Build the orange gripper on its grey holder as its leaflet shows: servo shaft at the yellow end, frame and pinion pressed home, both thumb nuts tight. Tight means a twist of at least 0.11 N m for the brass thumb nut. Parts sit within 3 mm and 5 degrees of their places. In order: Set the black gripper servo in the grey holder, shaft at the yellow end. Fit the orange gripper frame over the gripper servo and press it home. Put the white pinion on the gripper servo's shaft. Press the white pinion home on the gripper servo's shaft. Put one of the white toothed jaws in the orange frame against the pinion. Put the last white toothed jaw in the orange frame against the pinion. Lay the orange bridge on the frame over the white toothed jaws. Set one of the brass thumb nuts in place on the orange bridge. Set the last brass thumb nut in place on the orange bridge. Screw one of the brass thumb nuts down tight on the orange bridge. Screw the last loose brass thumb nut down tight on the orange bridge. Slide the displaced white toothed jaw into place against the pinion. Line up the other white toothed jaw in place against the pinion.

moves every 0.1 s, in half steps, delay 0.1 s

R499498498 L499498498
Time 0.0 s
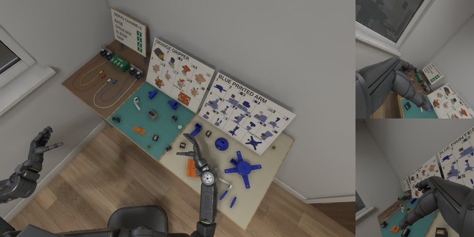C564 R497722322410512541536470588081t513490603i518589604m503590605r489590602l476588586e517747214 L368674316568517571572498431081t513510603i518411604m503411605r489410602l476412586e288691250

R499496498 L499496498
R499488498e500490500 L499490498e500490500
R501478498e499480502 L499478498e500480500
R501466498e499466502 L499466498e500466500
R501454498e499454502 L499454498e500456500
R499442498e502444501 L499442498e501446502
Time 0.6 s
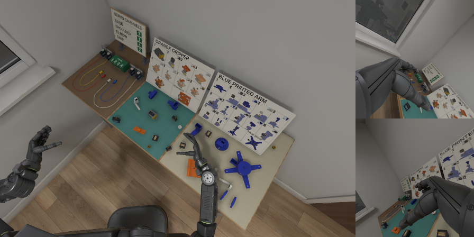C564 R497719322410512541536471588081t513490603i518589604m503590605r489590602l476588586e517745214 L368671317568517571572498431081t513510603i518411604m503411605r489410602l476412586e288689250

R499430498e506436502 L499430498e503438503
R499430498e506436502 L501430498e501438502
R499434498e504440501 L501434498e501440502
R499442498e499444502 L501442498e500444500
R499444498e499444502 L499444498e500444500
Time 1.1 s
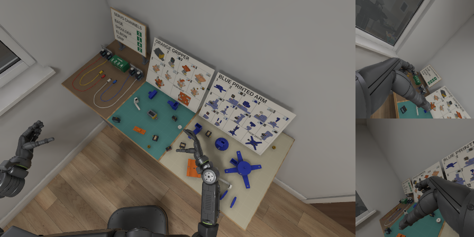C564 R497707322410512541536471588081t513490603i518589604m503590605r489590602l476588586e518733214 L368658317568517571572498431081t513510603i518411604m503411605r489410602l476412586e288677250

R499442498e499444502 L499444498e500444500
R499440498e501442502 L499440496e500444500
R499442498e501444502 L499442496e500444500
R499444498e499446502 L499444498e500446500
R499444498e499444502 L499444498e500446500
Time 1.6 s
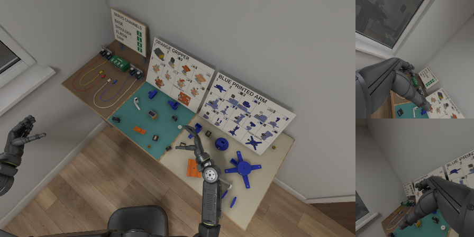C564 R497696322410512541536471588081t513490603i518589604m503590605r489590602l476588586e518722214 L368647316568517571572498431081t513510603i518411604m503411605r489410602l476412586e288666250

R499440498e499442502 L499442498e500444500
R499440498e501440502 L499440498e500442500
R501442498e499442502 L499442498e500444500
R501440498e501442502 L499440498e500442500
R501444498e499444502 L499446498e500444500
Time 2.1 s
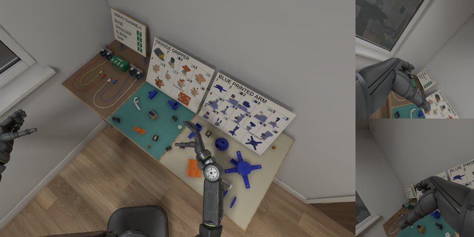C564 R497684322410512541536471588081t513490603i518589604m503590605r489590602l476588586e518710214 L368636317568517571572498431081t513510603i518411604m503411605r489410602l476412586e288655250

R499444498e499444502 L499444498e500444500
R499444498e500444500 L499444496e500444500
R499442498e500444500 L499442496e500444500
R499444498e499444502 L499444498e500444500
R499444498e499444502 L499444498e500444500
